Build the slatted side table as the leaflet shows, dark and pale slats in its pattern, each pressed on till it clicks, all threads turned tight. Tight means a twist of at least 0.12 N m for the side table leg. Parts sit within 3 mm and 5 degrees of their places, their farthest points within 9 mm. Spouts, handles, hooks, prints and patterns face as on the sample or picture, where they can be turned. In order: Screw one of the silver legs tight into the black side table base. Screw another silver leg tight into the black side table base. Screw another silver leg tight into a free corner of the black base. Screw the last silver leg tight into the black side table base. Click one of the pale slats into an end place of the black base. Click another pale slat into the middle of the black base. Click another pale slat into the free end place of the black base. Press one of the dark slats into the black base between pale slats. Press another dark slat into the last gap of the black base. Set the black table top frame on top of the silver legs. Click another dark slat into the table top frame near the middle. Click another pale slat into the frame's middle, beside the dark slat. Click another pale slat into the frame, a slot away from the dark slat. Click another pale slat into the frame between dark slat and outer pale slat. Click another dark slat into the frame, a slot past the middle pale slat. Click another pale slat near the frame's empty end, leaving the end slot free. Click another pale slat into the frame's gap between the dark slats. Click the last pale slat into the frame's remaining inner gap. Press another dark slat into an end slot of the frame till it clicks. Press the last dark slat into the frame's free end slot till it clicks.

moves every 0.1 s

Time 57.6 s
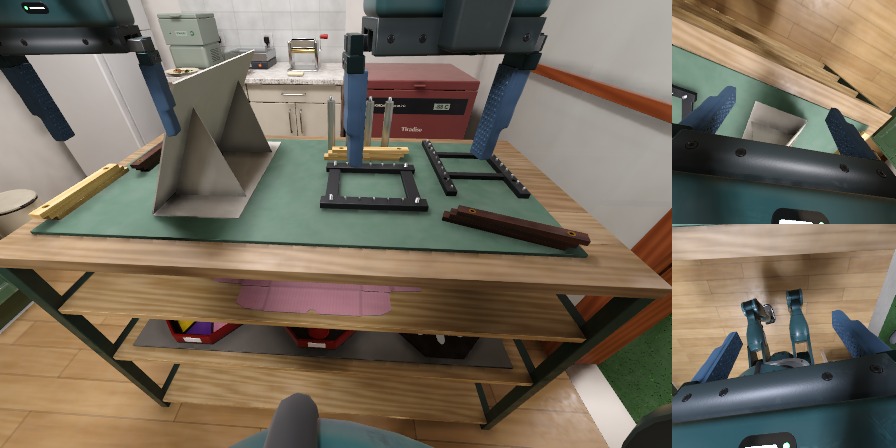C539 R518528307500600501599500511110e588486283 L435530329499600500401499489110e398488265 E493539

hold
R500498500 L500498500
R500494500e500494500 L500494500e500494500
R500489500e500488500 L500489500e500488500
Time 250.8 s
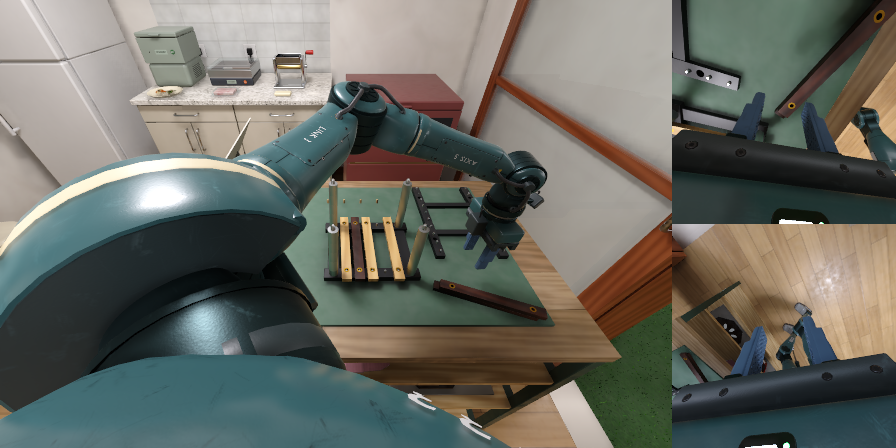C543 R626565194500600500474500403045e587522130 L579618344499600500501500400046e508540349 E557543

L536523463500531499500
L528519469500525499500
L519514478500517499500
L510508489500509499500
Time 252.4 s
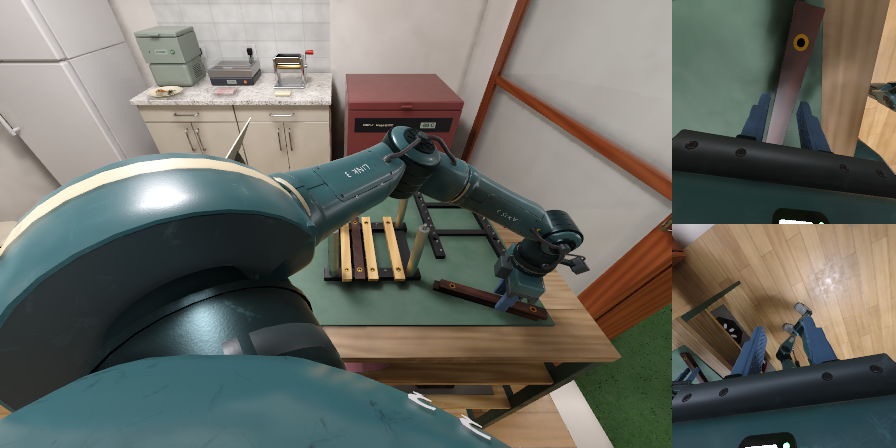C543 R626565194500600500474500403045e587522130 L592636330499600501462501407034e524550337 E557543

L500500500500500500466
L500500500
hold
hold
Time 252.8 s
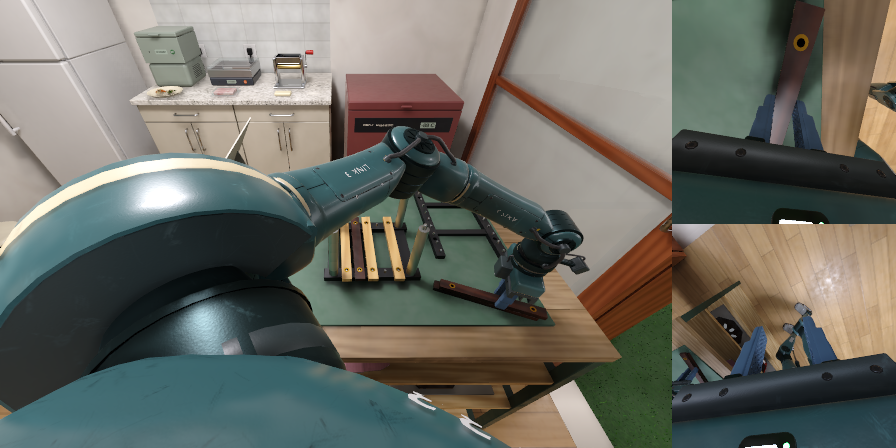C543 R626565194500600500474500403045e587522130 L592636330499600501462500407023e524550337 E557543

hold
hold
L497486500500498500500
L492472499500495500500
L477461497500488499500
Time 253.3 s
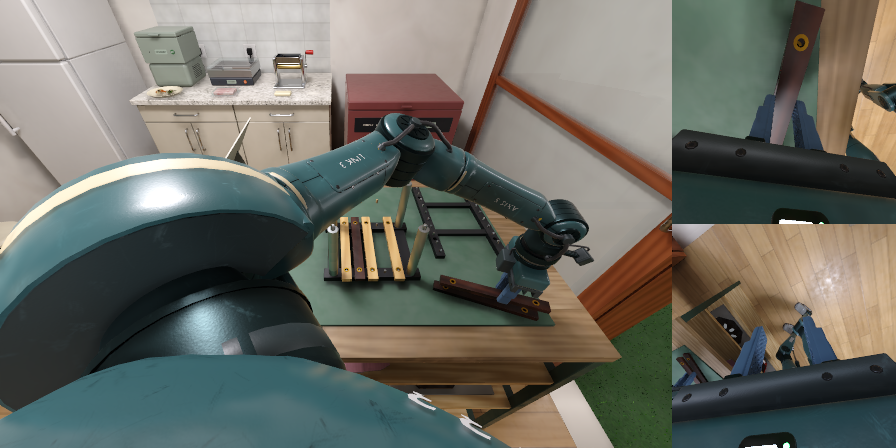C543 R626565194500600500474500403045e587522130 L590630330499600501465501406023e522547339 E557543

L462459495500480500500
L453457498500474500500
L451458500499472501500
L452458503499471501500
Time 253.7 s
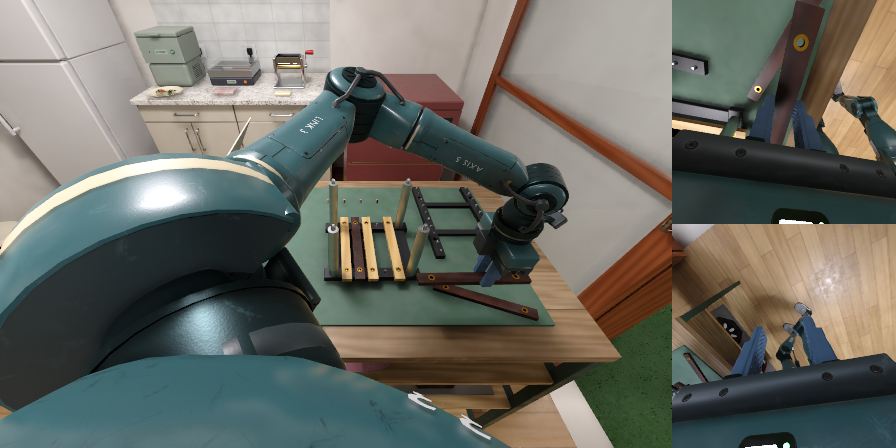C543 R626565194500600500474500403045e587522130 L573613329500600501499501400023e505534350 E557543

L453456507499469501500
L455455511500469501500
L457455516500469501500
L463461518499471501500
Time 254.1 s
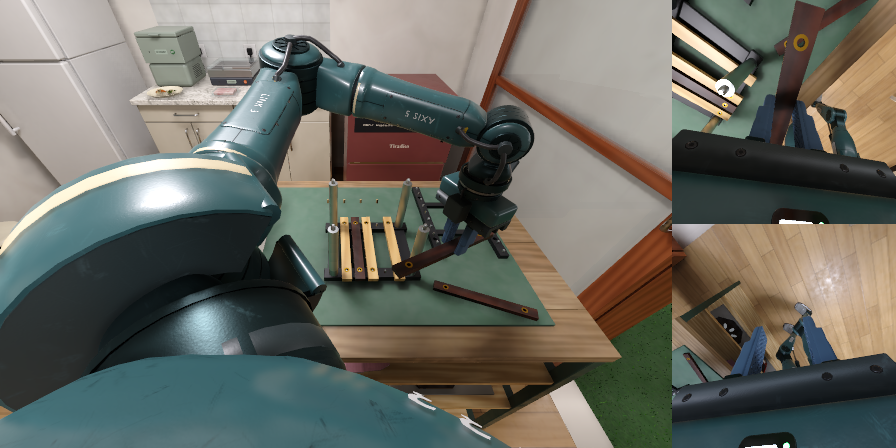C543 R626565194500600500474500403045e587522130 L552592335500600501547501412023e484527356 E557543

L468469520499472500500
L471483525500472501500e464498501
L471494531500470501500e467501499
L473501536500470500500
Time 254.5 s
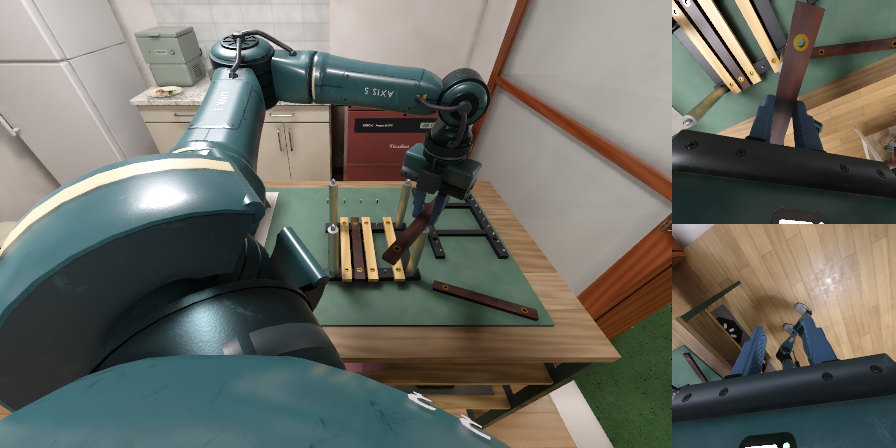C543 R626565194500600500474500403045e587522130 L540585346499600501579501439023e468525356 E557543

L476506537500471500500
L482519533500476500500
L488534528500481501500
L491546527500483501500
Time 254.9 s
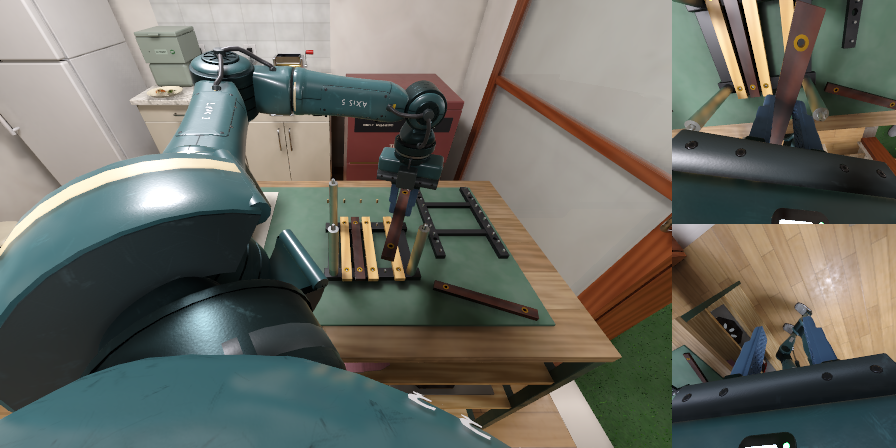C543 R626565194500600500474500403045e587522130 L533595360499600500595501468023e459530356 E557543

L492552529501483500500
L492554531501482499500e505512502
L493552531501483499500e508510502
L495543525501487500500
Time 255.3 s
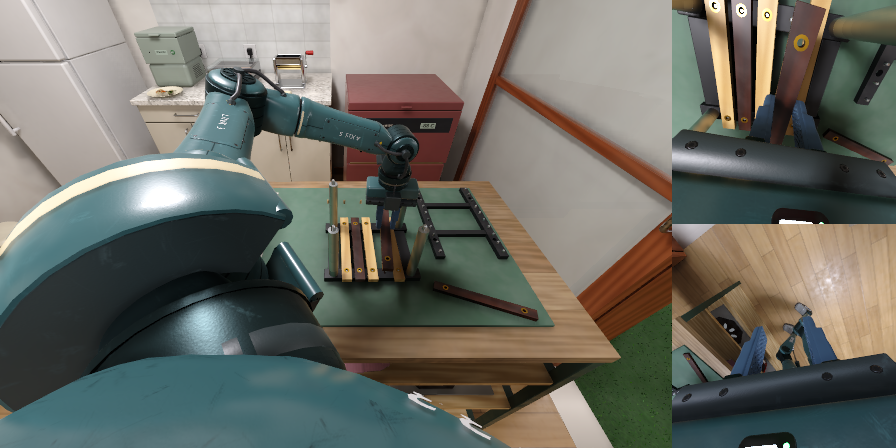C543 R626565194500600500474500403045e587522130 L530618372499600501600501493023e461536357 E557543

L497531518500491500500
L499515509500495499500
L500505503
hold
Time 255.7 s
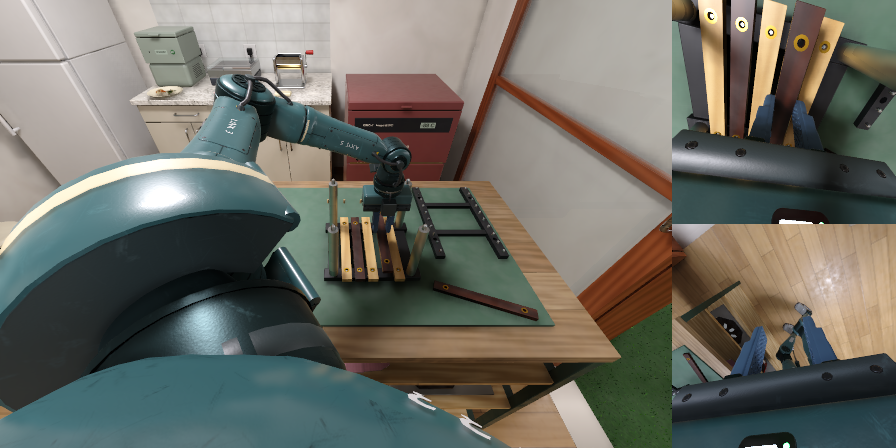C543 R626565194500600500474500403045e587522130 L529624376499600501600501499023e463538357 E557543

hold
L500508500
L500516500
L500517500
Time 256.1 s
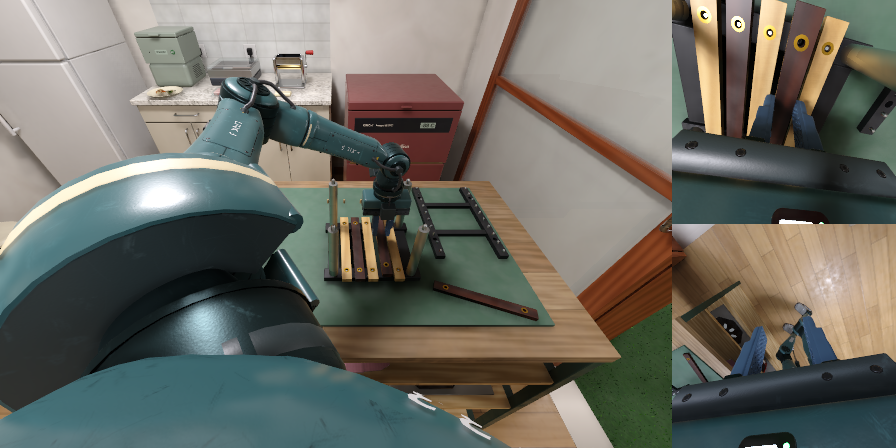C543 R626565194500600500474500403045e587522130 L529627376499600501600501499023e465539357 E557543

L500513500
L501510500
L500508500
L500504500
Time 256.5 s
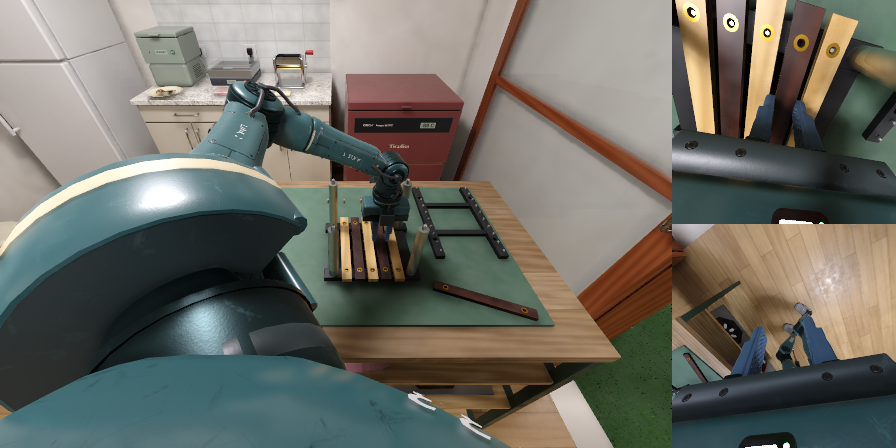C543 R626565194500600500474500403045e587522130 L529632376499600500600501499023e466541357 E557543

hold
hold
L500500500500500501510
L500500500500500501507
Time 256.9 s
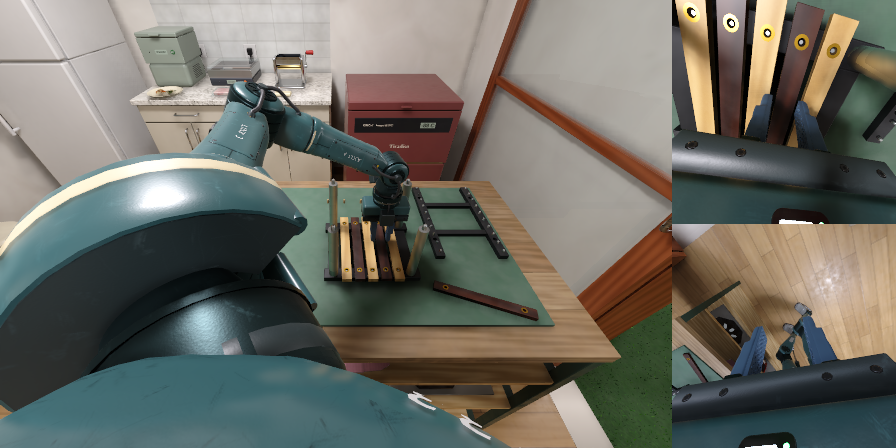C543 R626565194500600500474500403045e587522130 L529632376499600500600502499033e467541357 E557543

hold
hold
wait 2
L500499496
L500497487
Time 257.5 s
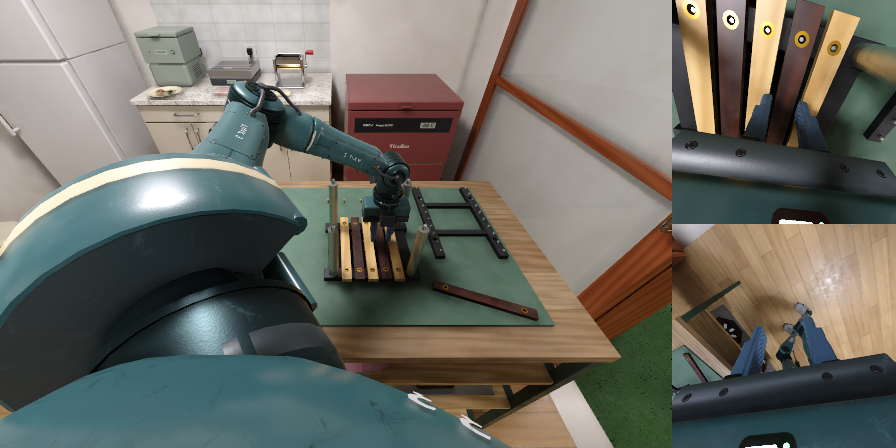C543 R626565194500600500474500403045e587522130 L529632375498600500600502499030e467541357 E557543

L500497485
hold
hold
L500500500
hold
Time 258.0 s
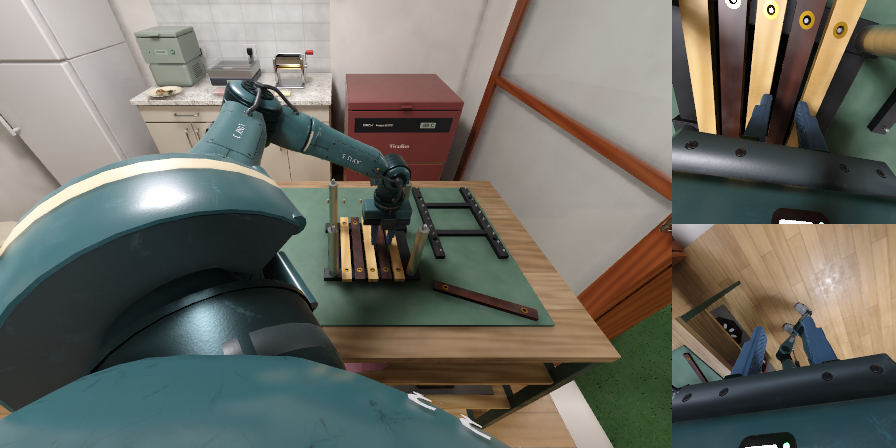C543 R626565194500600500474500403045e587522130 L529631371498600501600502499030e465541357 E557543

L500500500500500500481
hold
L500500500
hold
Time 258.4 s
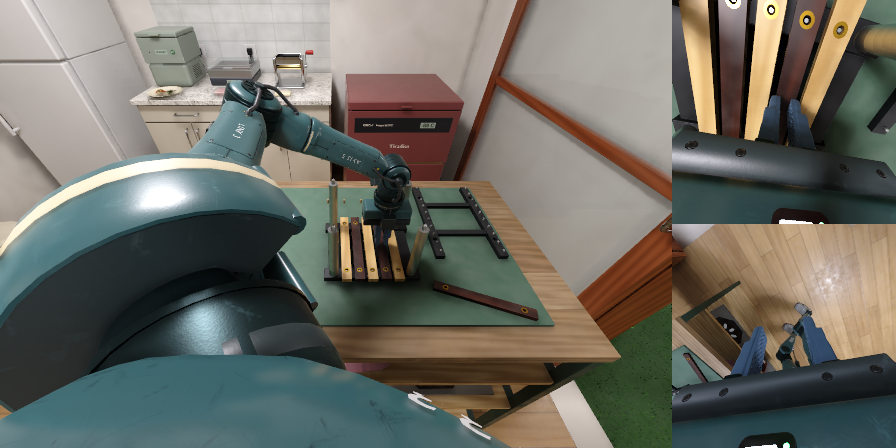C543 R626565194500600500474500403045e587522130 L529631371498600501600502499011e465541357 E557543

L500501500
L500504500
L500506500
L500507500
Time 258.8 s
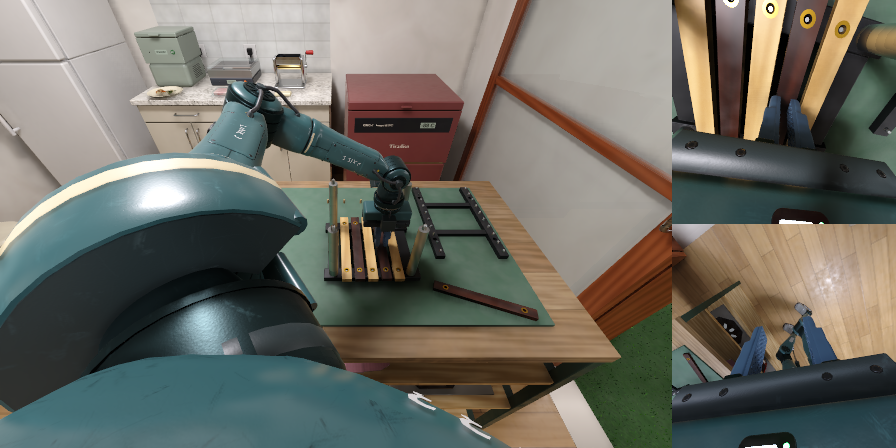C543 R626565194500600500474500403045e587522130 L529633372499600501600501499011e466541358 E557543

L500508500
L500511500
L500514500
L500516501
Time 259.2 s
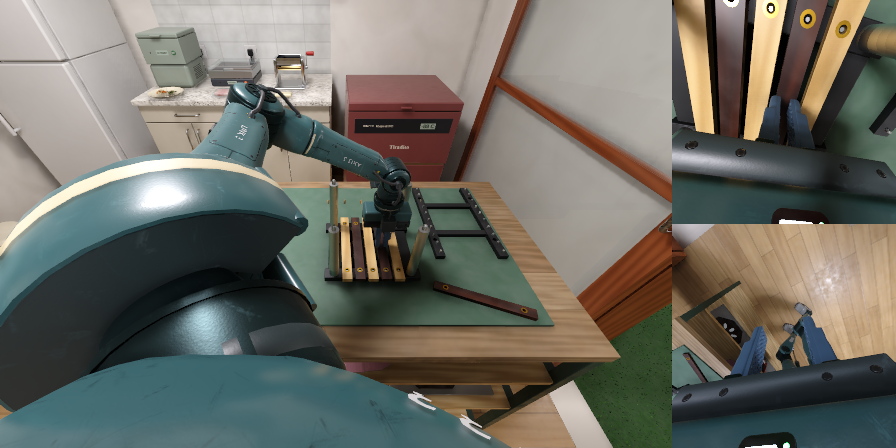C542 R626565194500600500474501403045e588522131 L530633372499600501600501499011e467541358 E557543

L500517501
hold
hold
L500502500500501500536
L502486500500503500500
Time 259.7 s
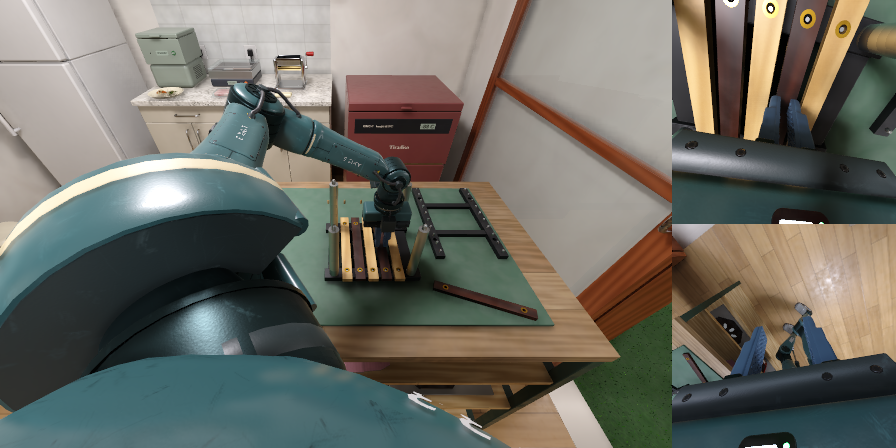C542 R626565194500600500474500403045e587522131 L529633372498600501600502498014e466541358 E557543

L512464501500512500500
L521447500500524500500
L532449500500536500500
L538460502500544500500e530486501
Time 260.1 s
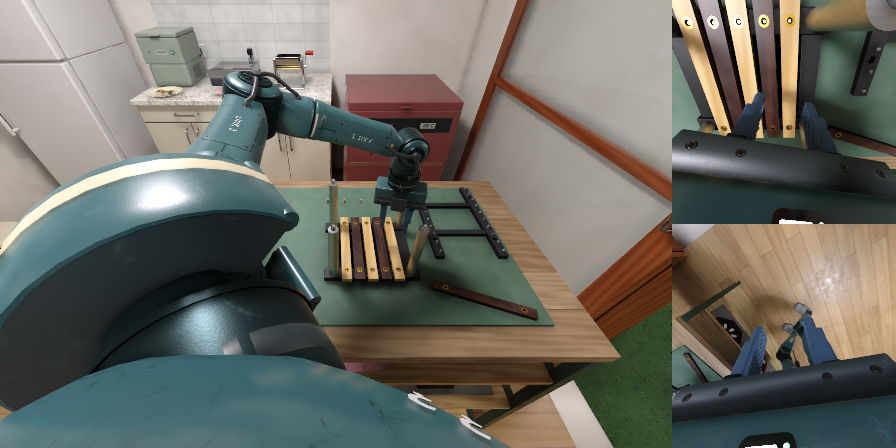C542 R626565194500600500474500403045e587522131 L537615372499600501594502467047e468537358 E557543

L541476502500548500500e537490500
L541489501500549500500e540495498
L541500500500549500500
L542507502500550500500
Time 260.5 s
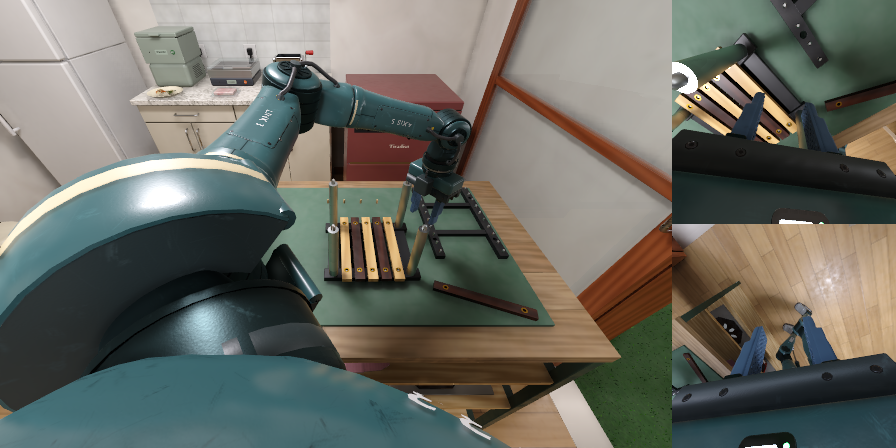C543 R626565194500600500474500403045e587522130 L555609372498600501551502414047e485534357 E557543

L542516502500550500500
L540524501500547500500
L533524501500539499500
L524519501500528499500
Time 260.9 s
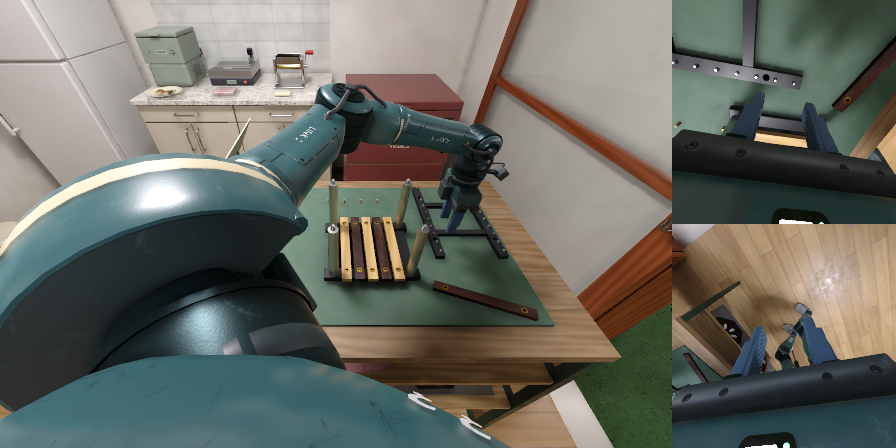C543 R626565194500600500474500403045e587522130 L571617372498600500488500401047e502541352 E557543

L513511501501516499500
hold
hold
hold
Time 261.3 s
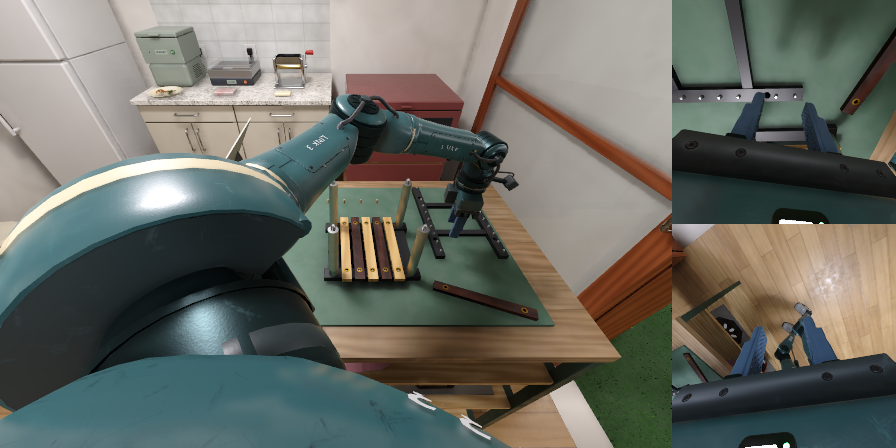C543 R626565194500600500474500403045e587522130 L574620372499600501474501403047e506543350 E557543

hold
B504496504
B512490510
B520484517
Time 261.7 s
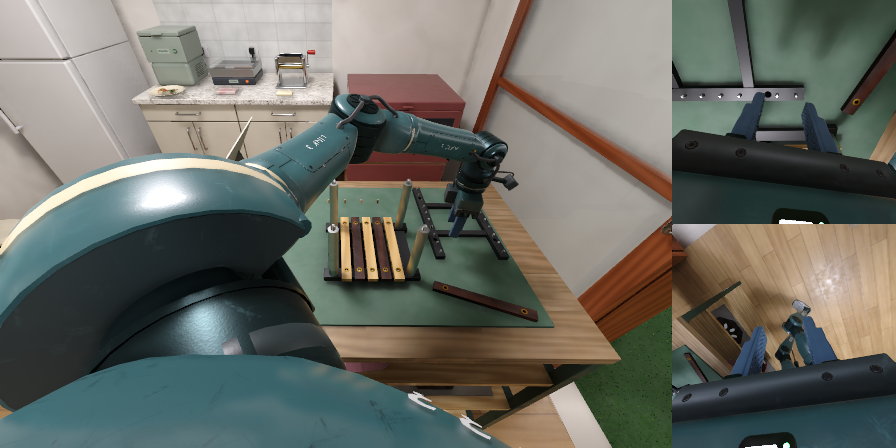C543 R626564194501600500474500403045e588522130 L574620372499600501474501403047e507543350 E557543

B528478522
B535473528
B539469532
B542467535
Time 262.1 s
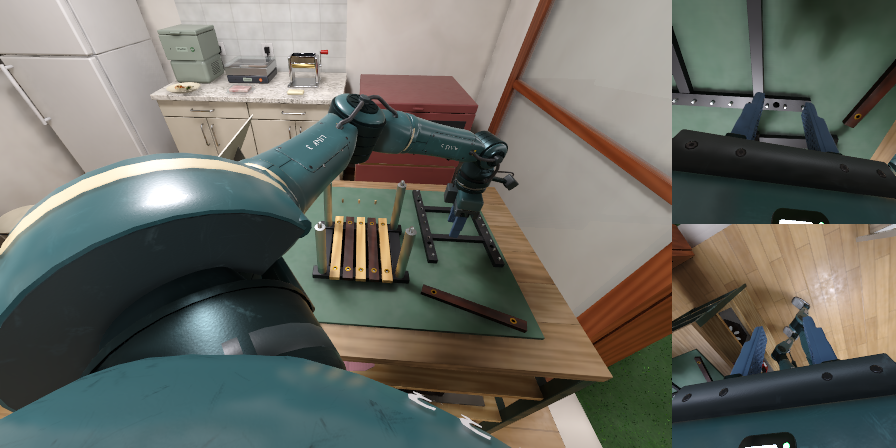C543 R626565194500600500474500403045e587522130 L574620372499600501474501403047e506543350 E557543

B543466535
B542467534
B539469532
B535472529
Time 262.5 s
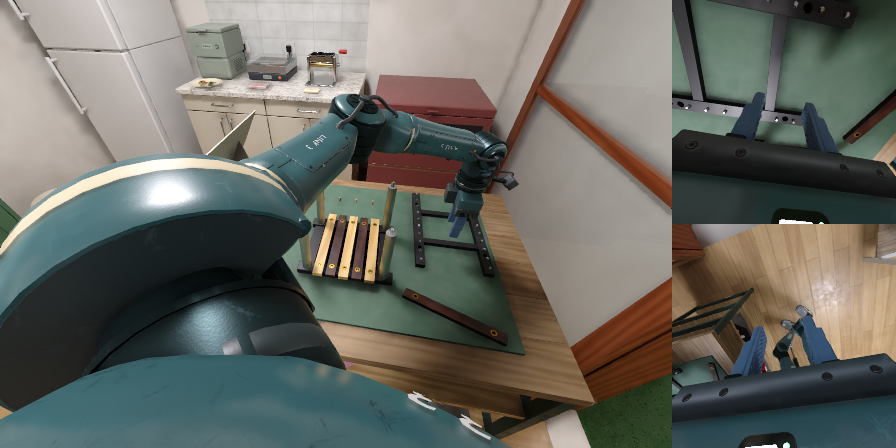C543 R626565194500600500474500403045e587522130 L574620372499600501474501403047e506543350 E557543

B528477524
B521483518
B513490511
hold
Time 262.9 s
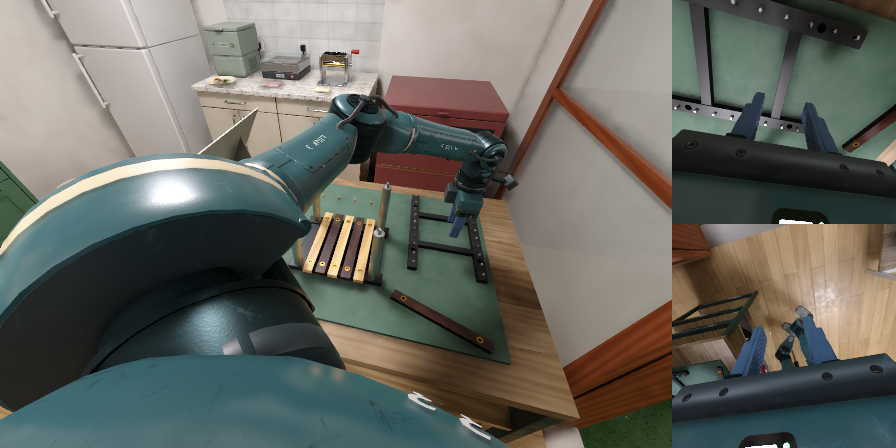C543 R626565194500600500474500403045e587522130 L574620372499600501474501403047e506543350 E557543

hold
hold
hold
hold
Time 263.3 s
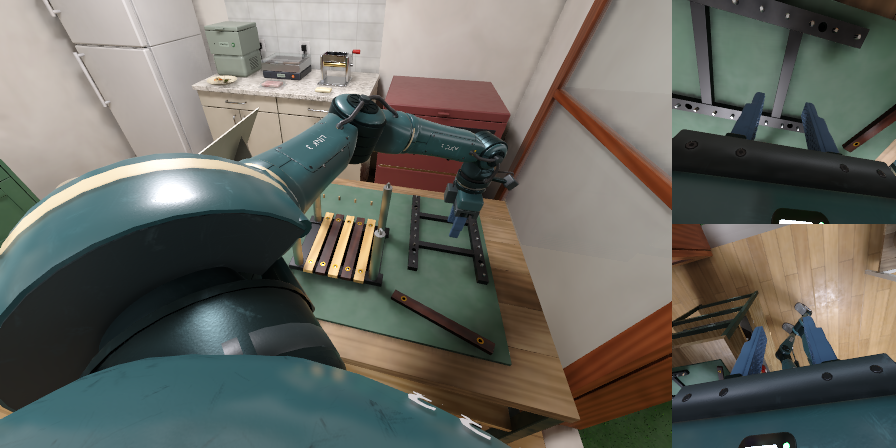C543 R626565194500600500474500403045e587522130 L574620372499600501474501403047e506543350 E557543

hold
hold
L500502500500500500486
L501512500
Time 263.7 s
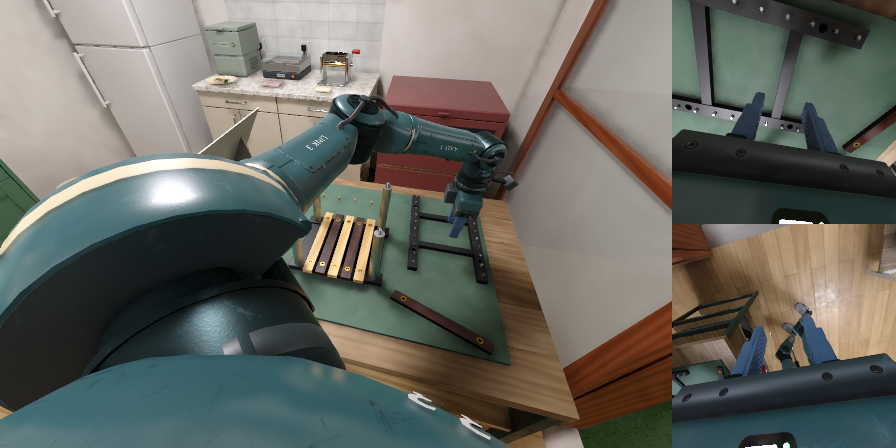C543 R626565194500600500474500403045e587522130 L574621372499600501474501403042e506543350 E557543

L501525500
L501535500
L501539500
L501534500
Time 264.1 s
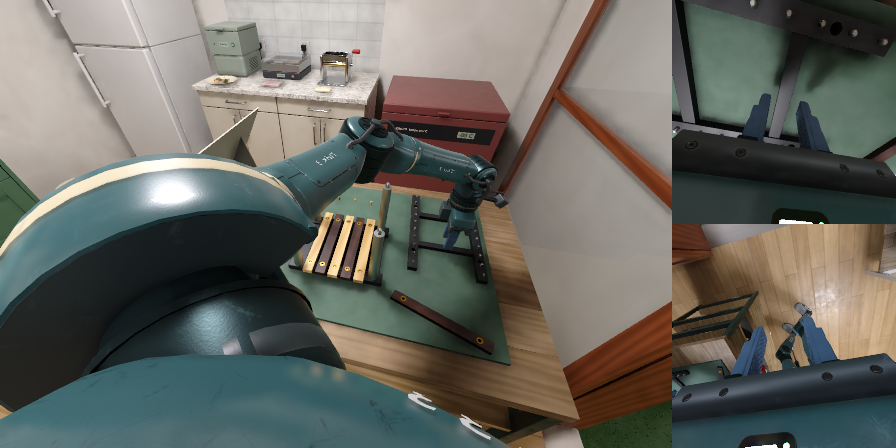C543 R626565194500600500474500403045e587522130 L574635372499600501474501403033e510551347 E557543

L501526500
L501513500
hold
L500500500
hold
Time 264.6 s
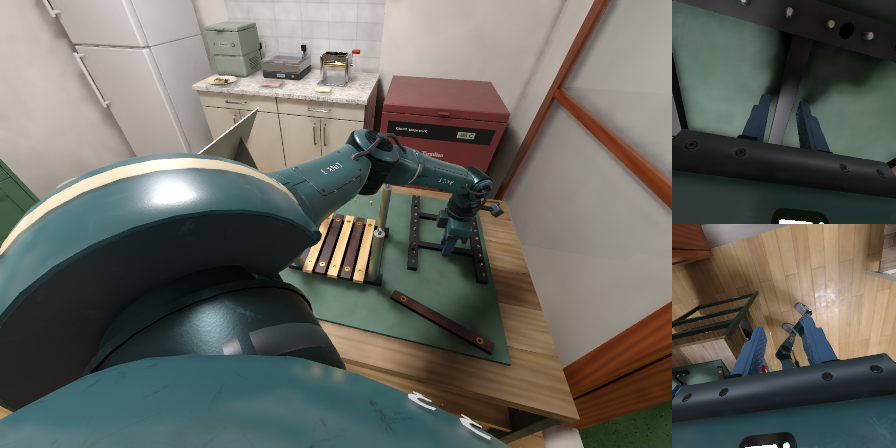C543 R626565194500600500474500403045e587522130 L575640372499600501474501403033e512555345 E557543

L500500500499500500500
L500500500
L500500500500500500468
hold
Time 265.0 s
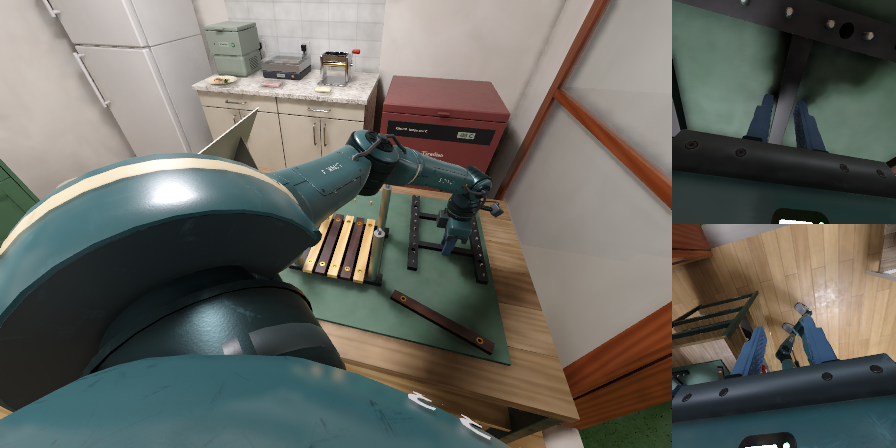C543 R626565194500600500474500403045e587522130 L575640372499600501474500403022e512555345 E557543

hold
hold
hold
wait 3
L499484500
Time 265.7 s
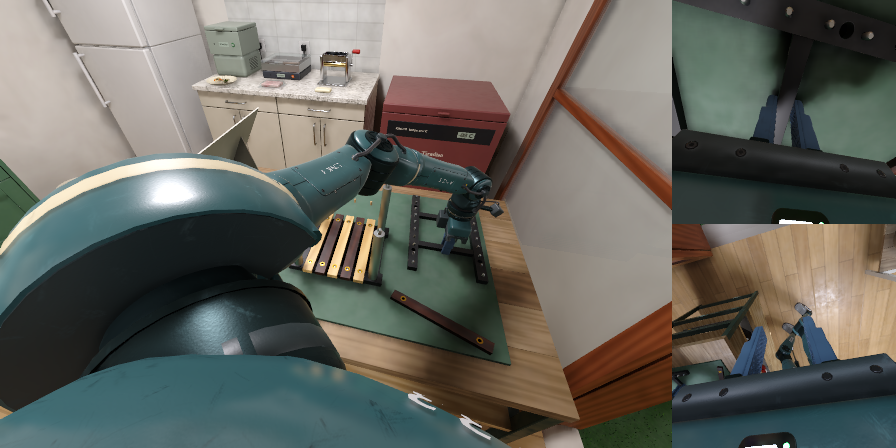C543 R626565194500600500474500403045e587522130 L574640372499600500474500403018e512555345 E557543

L498467500500499500500
L494448501500494500500
L489439499500491500500
L486435499501489500500
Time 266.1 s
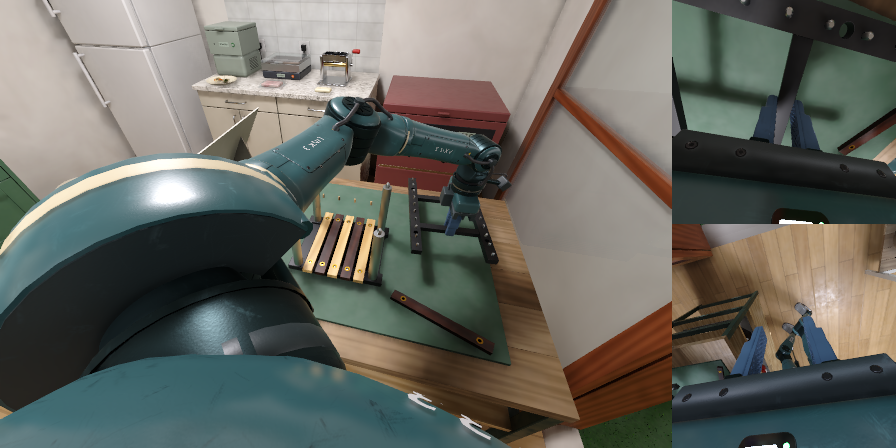C543 R626565194500600500474500403045e587522130 L571618372499600500483500401018e504544351 E557543

L485435499501488500500
L483437499500485500500e475469508
L479442499500483500500e473471506
L474457499500479500500e469477505
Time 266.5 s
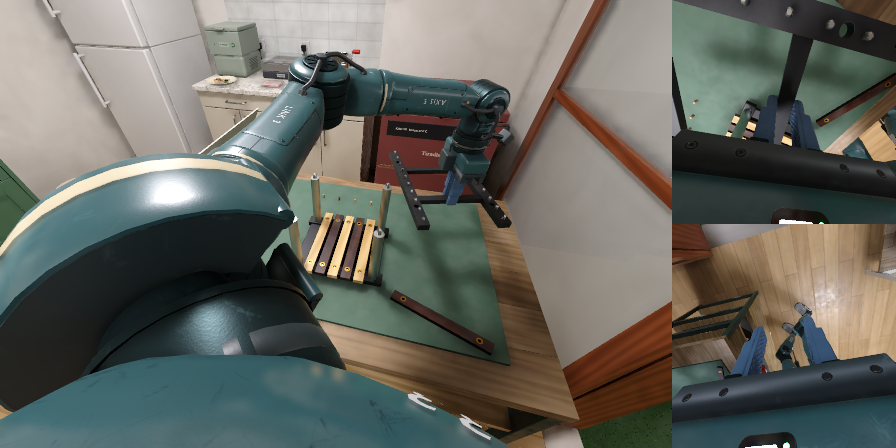C543 R626565194500600500474500403045e587522130 L565596372499600500503500400018e493531354 E557543

L470474498500476500500e467487505
L468487498500474500500
L467494498500474501500
L468497498500474501500
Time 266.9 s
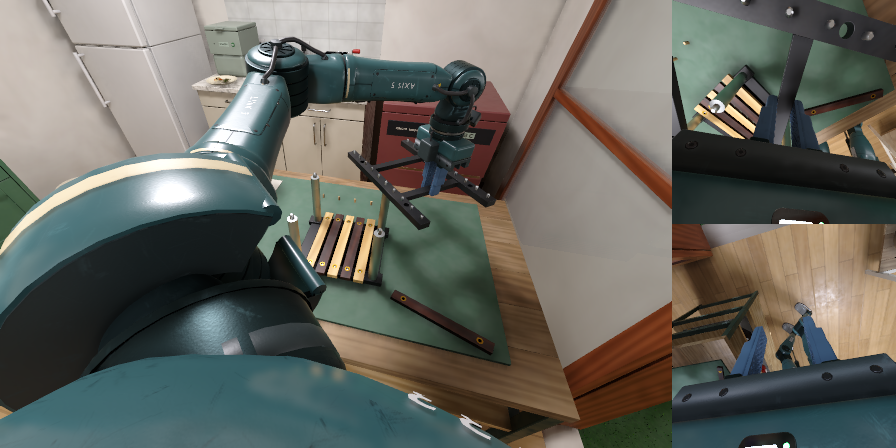C543 R626565194500600500474500403045e587522130 L550589371499600500543500410018e479528356 E557543

L468498498501474501500
L468498498501474500500
L468498498500474500500
L468498498500474501500
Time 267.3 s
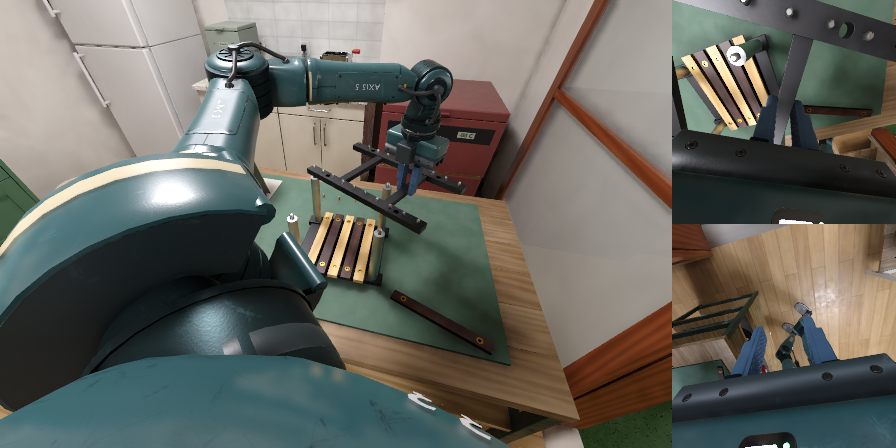C543 R626565194500600500474500403045e587522130 L537588371500600500574500433018e465530357 E557543

L468499497500474501500
L469499497500474501500
L470498498500475501500
L475498499500480501500
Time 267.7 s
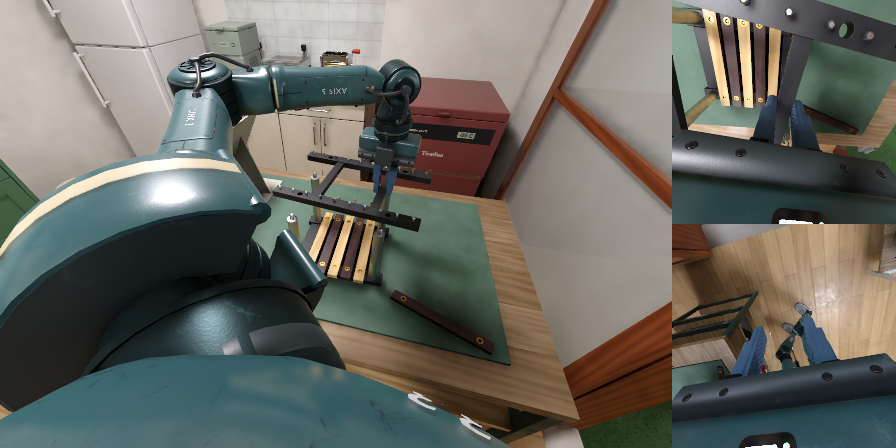C543 R626565194500600500474500403045e587522130 L524588370499600500594501465018e452533355 E557543

L482499499500486501500
L490499499500492501500
hold
hold
hold
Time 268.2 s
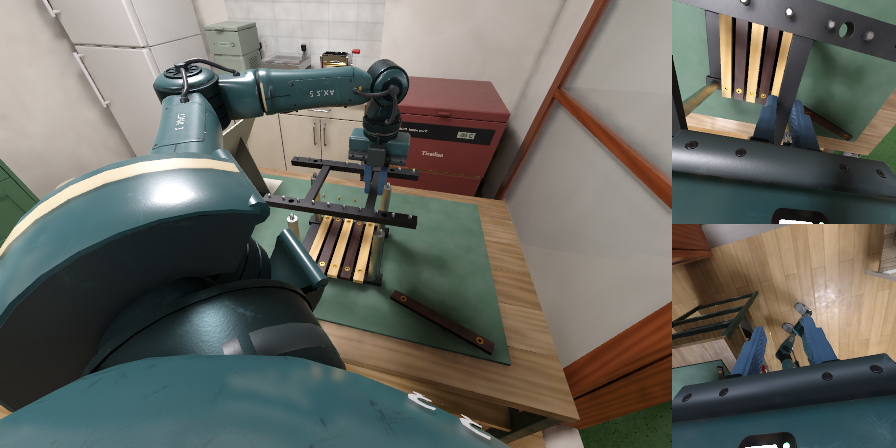C543 R626565194500600500474500403045e587522130 L520588370499600500597501474018e447534353 E557543

L498507501501500501500
L496515502
L496515501
L498510501500500501500
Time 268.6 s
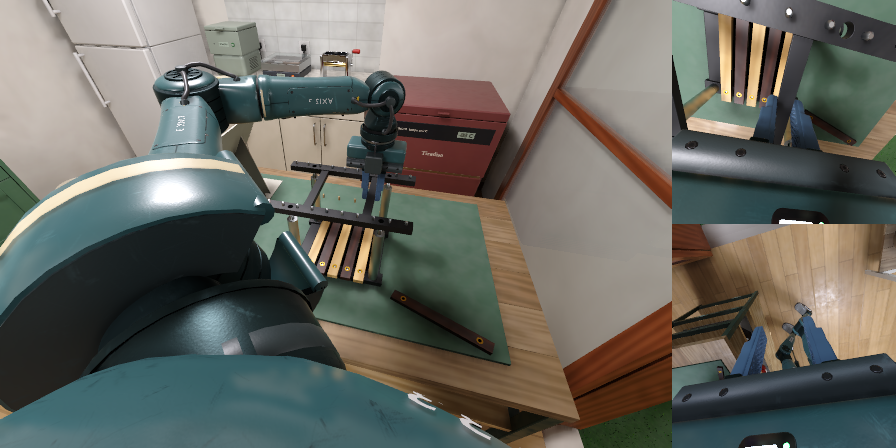C543 R626565194500600500474500403045e587522130 L519593370499600500597501474018e447535353 E557543

L500508500
L500508500
L500508500
L500507500
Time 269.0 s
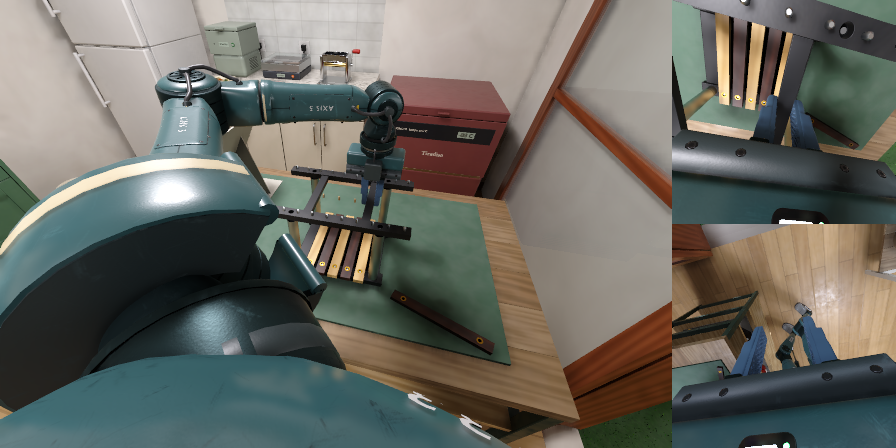C543 R626565194500600500474500403045e587522130 L519596370499600500597502475018e447536353 E557543

L499504500
hold
hold
L500499500
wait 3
L500500500500500500514
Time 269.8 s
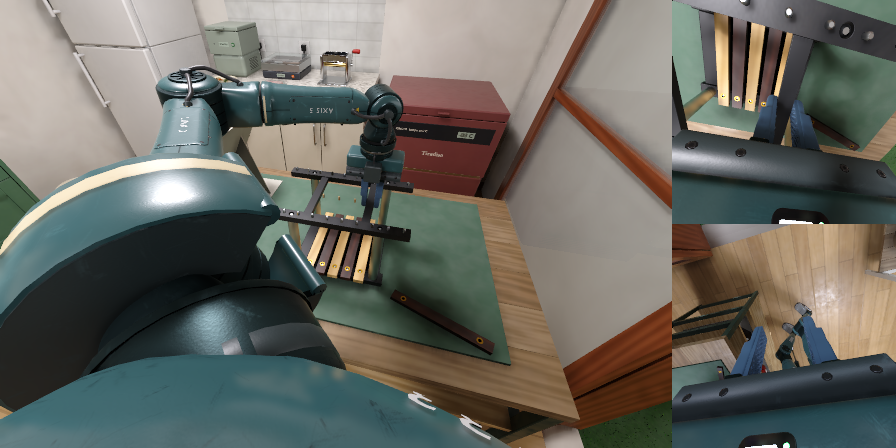C543 R626565194500600500474500403045e587522130 L519597370498600501597502475018e447536353 E557543

hold
hold
hold
hold
hold
